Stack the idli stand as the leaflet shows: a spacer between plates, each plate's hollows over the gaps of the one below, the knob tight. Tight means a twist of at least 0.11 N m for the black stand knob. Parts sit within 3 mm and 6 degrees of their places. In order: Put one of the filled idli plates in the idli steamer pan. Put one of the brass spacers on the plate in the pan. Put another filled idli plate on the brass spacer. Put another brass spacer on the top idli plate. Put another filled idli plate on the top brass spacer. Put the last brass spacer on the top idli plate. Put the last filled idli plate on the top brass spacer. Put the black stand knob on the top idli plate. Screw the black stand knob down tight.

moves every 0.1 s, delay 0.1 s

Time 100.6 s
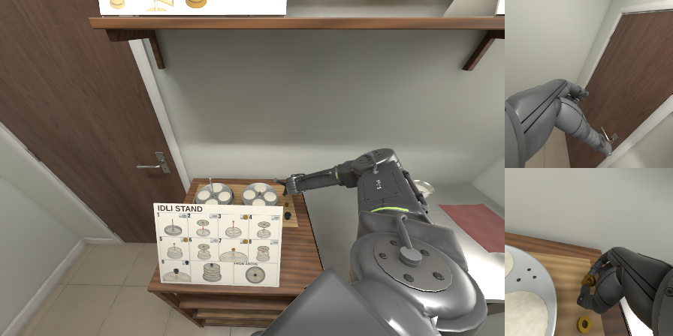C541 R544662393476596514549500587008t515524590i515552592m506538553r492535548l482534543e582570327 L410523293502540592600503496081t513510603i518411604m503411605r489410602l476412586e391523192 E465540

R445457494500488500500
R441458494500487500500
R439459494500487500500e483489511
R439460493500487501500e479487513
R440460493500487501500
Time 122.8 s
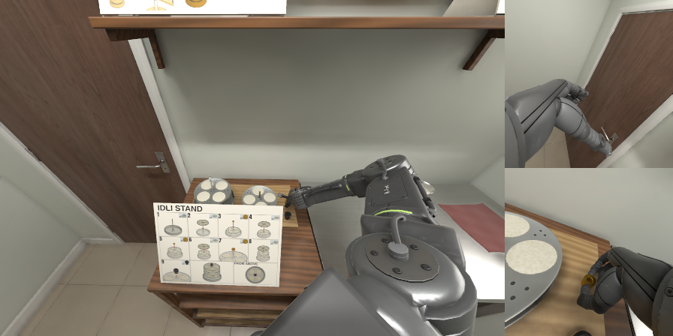C541 R545669381475596509534500594008t514524590i515552592m506537553r492534548l482534544e588572323 L410522293502540592600503496081t513510603i518411604m503411605r489410602l476412586e391523192 E465540

R461458501500496500500
R450457501500495500500r499501499l500501499e491488509
R445458501500494500500
R443457502500494500500
R444457502500494500500
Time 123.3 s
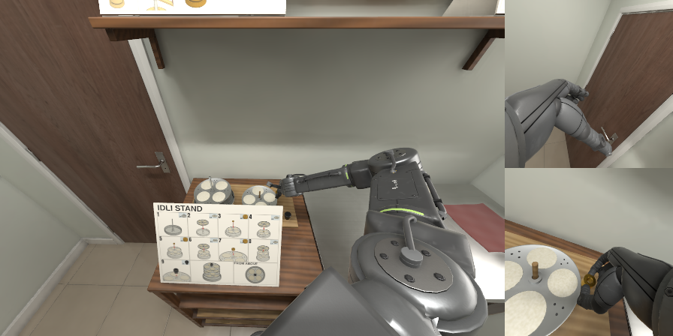C541 R529653381474596508529500596008t514524590i515552592m506538553r491535547l482535543e588567324 L409522294502540592600503496081t513510603i518411604m503411605r489410602l476412586e391523192 E465540

R443457501500494500500
R444457501500493500500
R443457501500493501500
R443458501500494501500e467488517
R441461502500494500500
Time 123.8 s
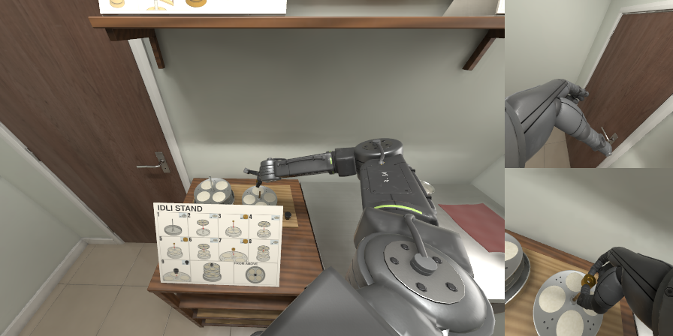C541 R506636382473596505520500598008t514524590i515552591m506538553r491535547l482535542e578564330 L410522293502540592600503496081t513510603i518411604m503411605r489410602l476412586e391523192 E465540

R439465502500493500500
R436473502500493500500
R433482502500492500500
R431490502501492500500e442500511
R431495502501492501500e439500508
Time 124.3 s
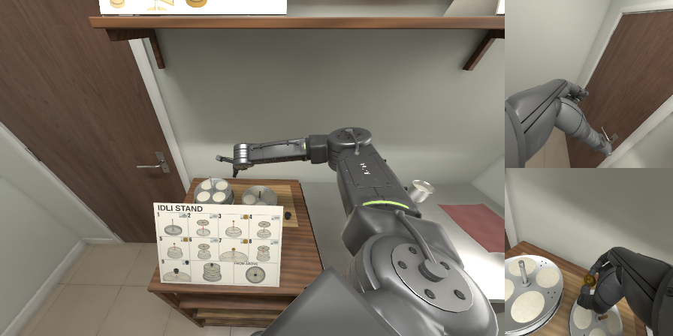C541 R481623383473596502511501599008t514524590i515552591m506538553r491535547l482535542e561561336 L410522293502540592600503496081t513510603i518411604m503411605r489410602l476412586e392523192 E465540

R436498502501492501500
R446498501501493501500
R462498500
R480499499
hold
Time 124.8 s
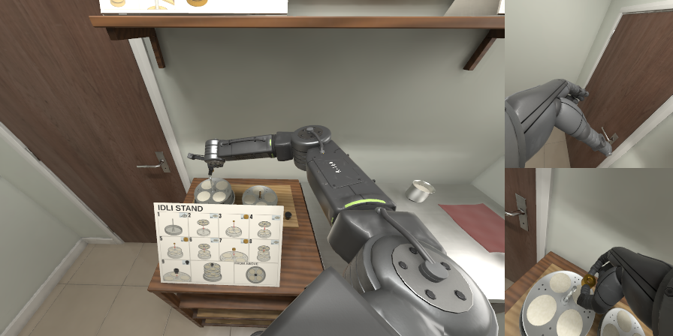C541 R457622383473596500500500600008t514524590i515552591m506538553r491535547l482535542e540561338 L410522293502540592600503496081t513510603i518411604m503411605r489410602l476412586e392523192 E465540

hold
hold
hold
hold
hold
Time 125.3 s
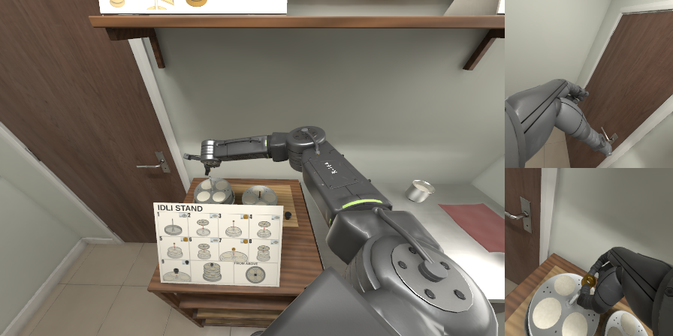C541 R454622383472596500500500600008t514524590i515552592m506538553r491535547l482535542e538562337 L410522293502540592600503496081t513510603i518411604m503411605r489410602l476412586e392523192 E465540

hold
R502499500
hold
hold
hold
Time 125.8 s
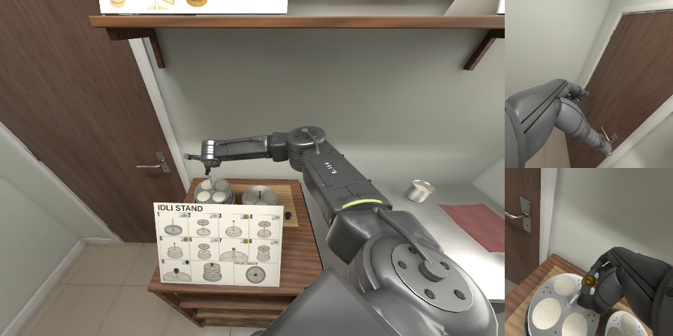C541 R454622383472596500500500600008t514524590i515552592m506538553r491535547l482535542e538562337 L410522293502540592600503496081t513510603i518411604m503411605r489410602l476412586e392523192 E465540

hold
R501511498502500500500
R501521498504500499500
R502523498
R501518498
R501514498
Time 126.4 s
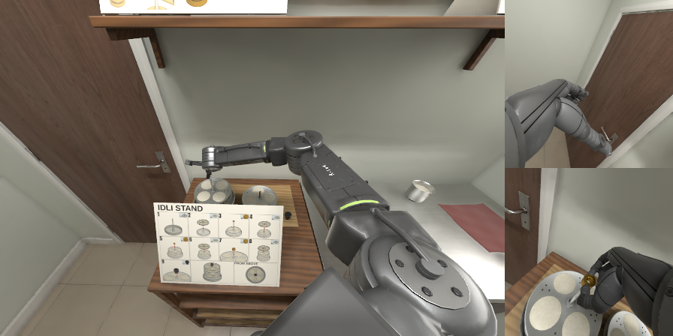C541 R455628383473596503500497600008t514524590i515552592m506538553r491535547l482535542e537564337 L410522293502540592600503496081t513510603i518411604m503411605r489410602l476412586e392523192 E465540

R501513499
R501517499
R501523499e493511497
R501532499e490515496
R501537499e488519495
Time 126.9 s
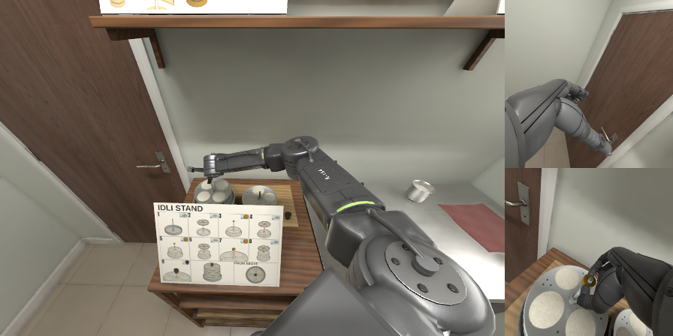C541 R455635383473596503500496600008t514524591i515552592m506538553r491535547l482535542e536568337 L410522293502540592600503496081t513510603i518411604m503411605r489410602l476412586e392523192 E465540

R501538499e488521494
R501534499e489519494
R501526499501500501500
R501518499
R501510499
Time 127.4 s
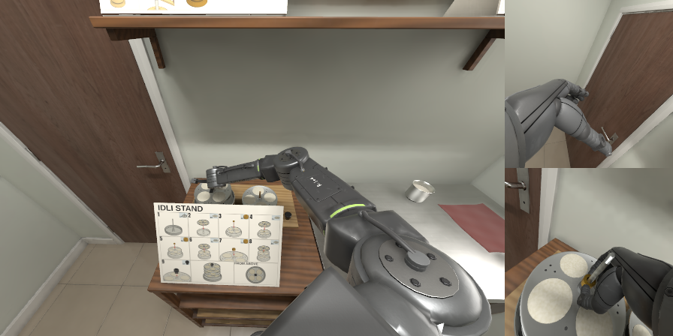C541 R455649383473596504500496600008t514524591i515552592m506538553r491535547l482535542e532576334 L410522293502540592600503496081t513510603i518411604m503411605r489410602l476412586e392523192 E465540

hold
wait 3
R501500499t501503499i501496499
R501499499t500500501i500499500
R501498499t500499500i500501500
R503496499t500498500i500502500
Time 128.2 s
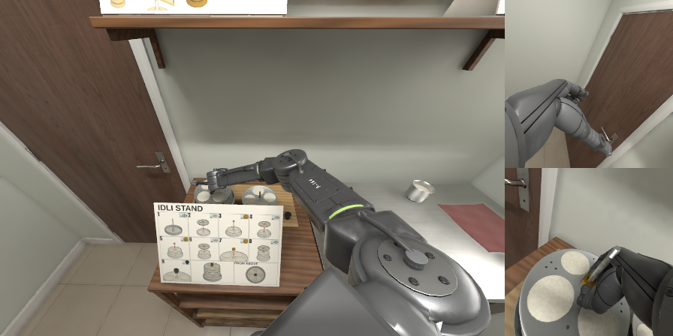C541 R455651383472596504500496600008t515524591i515552592m506538553r491535547l482535542e531577334 L410522293502540592600503496081t513510603i518411604m503411605r489410602l476412586e392523192 E465540

R512488499t500497499i500502499
R524480499t499500500i500500499
R542479497499499501500t499495500i499506500m500500501r500500501l500499501
R557483496499497502500t499497500m500499505r500498503l501498502e559484504
R567489495498495503500m500500505r500499505l500499503e568485499
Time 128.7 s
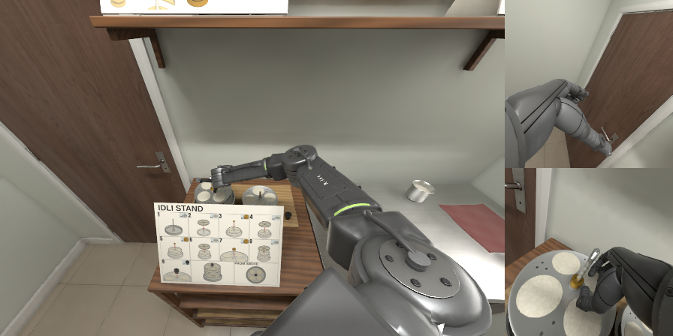C541 R459647383472596504500496600012t514522590i515554591m506538553r491535547l482535542e540574336 L410522293502540592600503496081t513510603i518411604m503411605r489410602l476412586e392523192 E465540

R571493494498494504500m500500505l500499503e571486493
R572498493497493504500m500500505r500500502l500499505e568489488
R571501492497493504500r500500502e565490483
R570506492497494503500e559492480
R568512493498495503500r500500502e552495478
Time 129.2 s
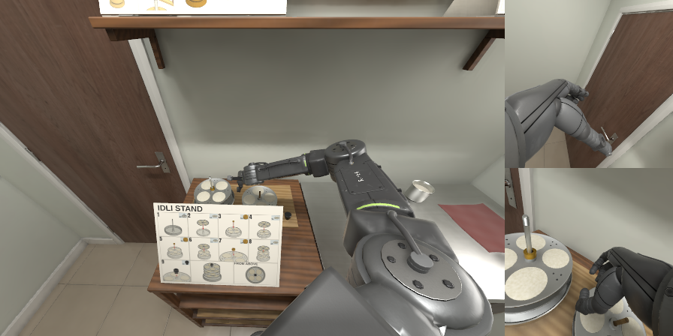C541 R488644382467595499492498600017t514519590i514560592m506537561r491534552l482533549e567569334 L410522293502540592600503496081t513510603i518411604m503411605r489410602l476412586e391523192 E465540

R559515494498496502500r500500502l501500501e541497480
R547514495e528498485
R530510496499498501500
hold
hold
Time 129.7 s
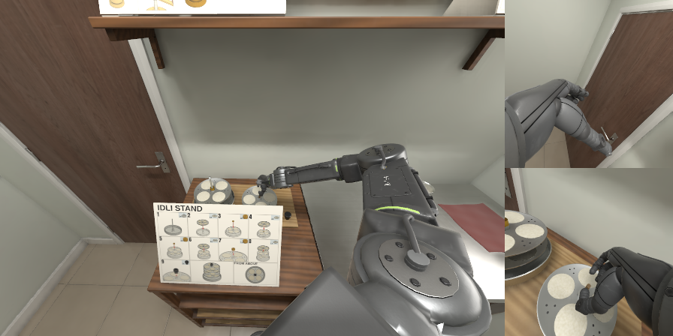C541 R510649381465593495487500599017t514519590i514560592m506537562r491534555l482532550e583567327 L410522293502540592600503496081t513510603i518411604m503411605r489410602l476412586e391523192 E465540

hold
R500499499
hold
R500505500
R499517503
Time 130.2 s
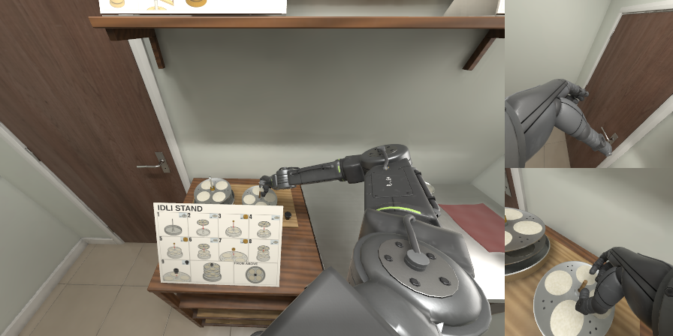C541 R512649380465593495486500599017t514519590i514560592m506537562r491534555l482532550e584567326 L410522293502540592600503496081t513510603i518411604m503411605r489410602l476412586e391523192 E465540

R498528506
R498535508
R498534506
R499530503
R500523500t501505500i501495500
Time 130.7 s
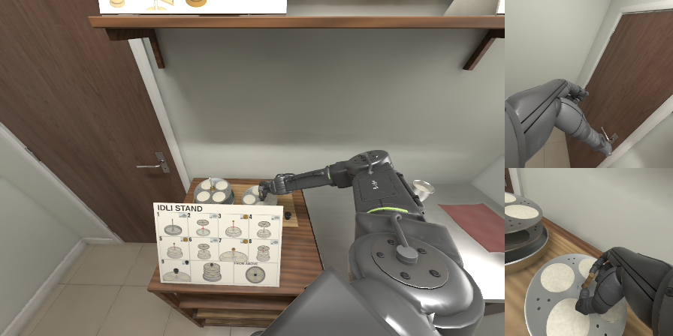C541 R511661383465593494486501599017t514519590i514560592m506537562r491534555l482532550e579573328 L410522293502540592600503496081t513510603i518411604m503411605r489410602l476412586e391523192 E465540

R500517499
R500511499i501495500
Rt500499500i500495500
R500503499t499497500i500495500
Rt499500500i500499500
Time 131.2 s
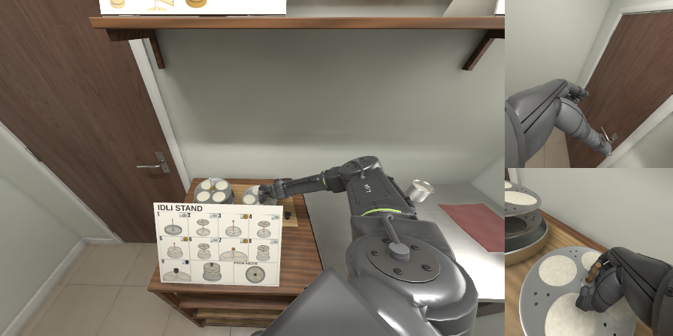C540 R511666384465593495486500599011t515522590i515554591m506537562r491534555l482532550e576578329 L410522293502539592600503496081t513510603i518411604m503411605r489410602l476412586e391523192 E465540

Rt500506499i501496498m500500499r500500499l500501499
Rt501511497i502492496m500500497r500500498l500500498
Rt501511497i502490496
Rt500511496i501488495m500500497r500500498l501500498
Ri501488495m500500497r500500498l501501498
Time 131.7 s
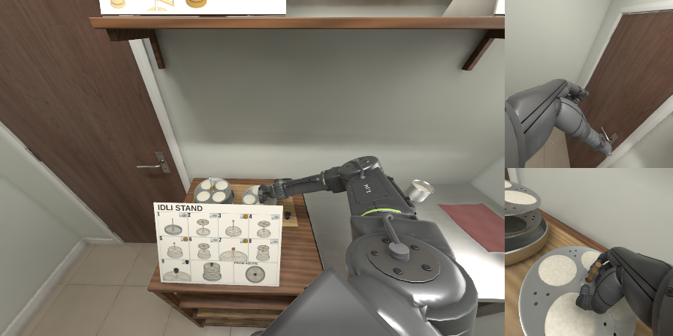C540 R511667384465593495486500599009t515523590i516553591m506537559r491534553l482533548e576578329 L409522294502539592600503496081t513510603i518411604m503411605r489410602l476412586e391523192 E465540

Rr500500498
R500502499m500500497r500500498l500500498
R500501499
R500499499m500500498r500500498l500500498
R500495499
R500490499m500501498r500501498l500501498
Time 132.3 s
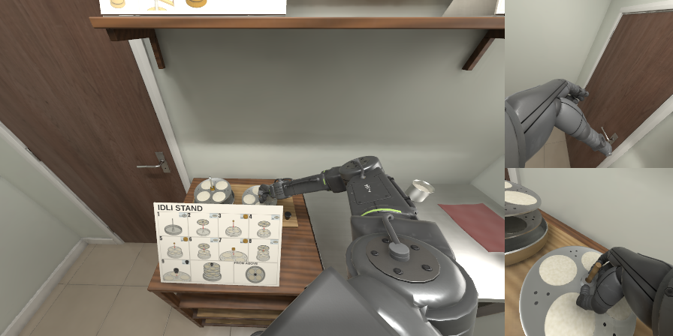C541 R511666384465593495486500599009t515524590i515553592m506537555r492534550l482533545e576578329 L409522294502540592600503496081t513510603i518411604m503411605r489410602l476412586e391523192 E465540

R500483499t500509496i502490495r500501498
R500473499t501510495i502489494
R500457499t501511495i502488494r500501499l500501499e512473500
R498443499e516466498
R493441499500501500500e512469499
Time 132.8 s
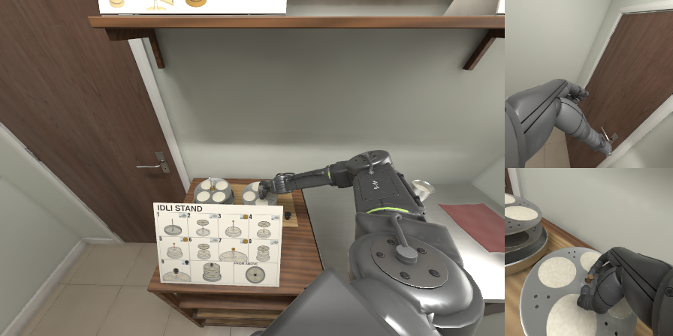C541 R511657383465593495486500599009t514523591i515553592m506538553r492535547l482535543e579573328 L410522293502540592600503496081t513510603i518411604m503411605r489410602l476412586e391523192 E465540

R486446499
R474451499500502500500
R463452499500503500500
R455452498500504500500
R452455498500505500500
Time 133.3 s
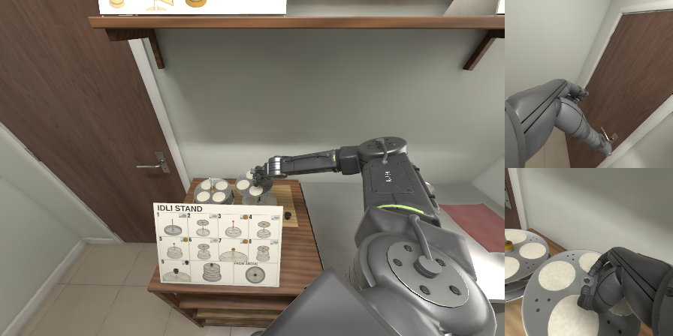C541 R502636384465593496489500599009t514524591i515553592m506538553r492536547l482535543e581563328 L410522293502540592600503496081t513510603i518411604m503411605r489410602l476412586e391523192 E465540

R447461499500505500500e464489517
R443469499500504500500e454490519
R438478499500503500500
R436487499500503500500
R435493499500503500500
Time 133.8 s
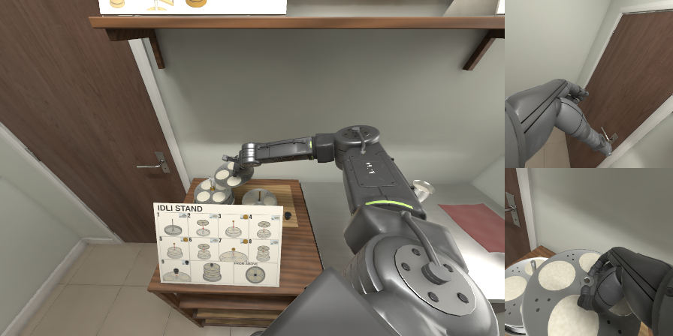C541 R479623383465593498495500600009t514524591i515553592m506538553r492536547l482535543e567559335 L410522293502540592600503496081t513510603i518411604m503411605r489410602l476412586e391523192 E465540

R437497499501503500500
R446498499e445504505
R458498499501502501500e455501502
R474498498e472500500
Re484500500
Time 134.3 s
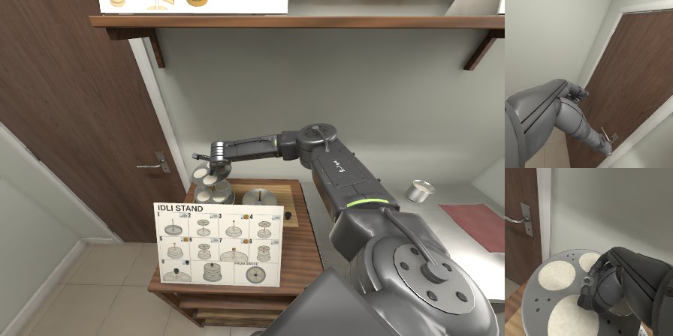C541 R457622383465594499499500600009t514524591i515553592m506538553r492536547l482535543e545560338 L410522293502540592600503496081t513510603i518411604m503411605r489410602l476412586e392523191 E465540

hold
hold
R502499500500500500500
hold
R501499499
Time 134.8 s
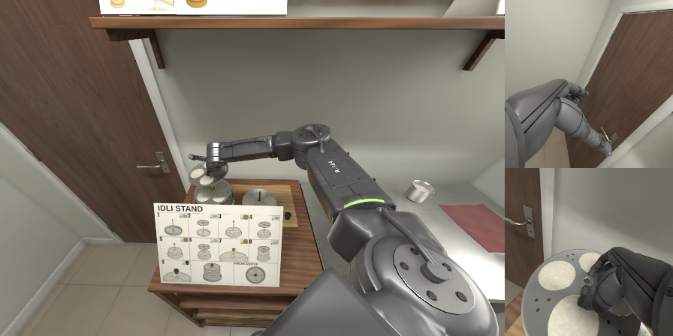C541 R455622383464593500499500600009t514524591i515553592m506538553r492536547l482535543e541560338 L410523293502540592600503496081t513510603i518411604m503411605r489410602l476412586e392523191 E465540

R501500498500501503500
R502501498500503507500
R503502498501505511500
R503503499501505512500t503511494
R502503499501504510500
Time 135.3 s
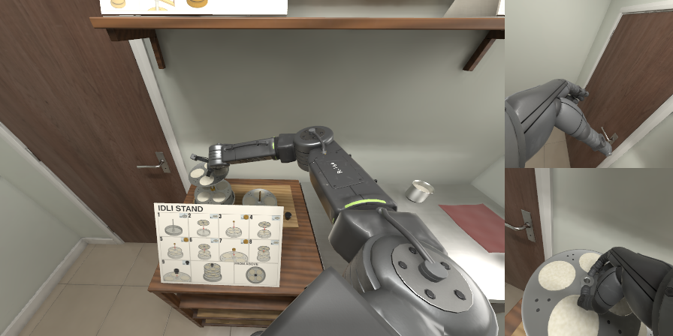C541 R455623383457590501503500600009t514524591i515553592m506538553r492536547l482535543e543562338 L410523293502540592600503496081t513510603i518411604m503411605r489410602l476412586e392523191 E465540

R502504499500502507500
R501505499
R501507498
R501509498
R501510498
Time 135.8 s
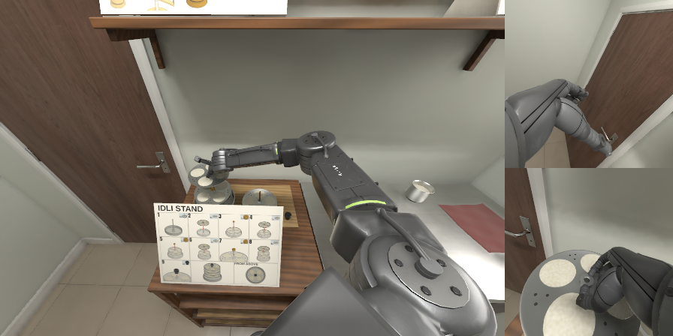C541 R455626383450587502505500600009t515524591i515553592m506538553r492536547l482535543e545565337 L410523293502540592600503496081t513510603i518411604m503411605r489410602l476412586e392523191 E465540

R501515499
R501525499
R501535499
R501540499e486521497
R500537499
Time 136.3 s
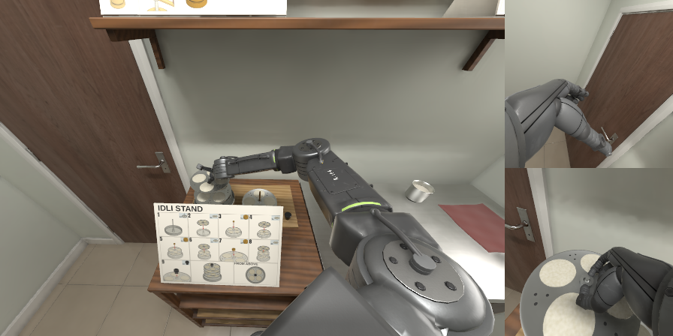C541 R455635383450587502505500600009t516523591i515553592m506538553r492536547l482535543e543570337 L410523293502540592600503496081t513510603i518411604m503411605r489410602l476412586e392523192 E465540

R500527499
R501517498
Rt500511494
hold
hold
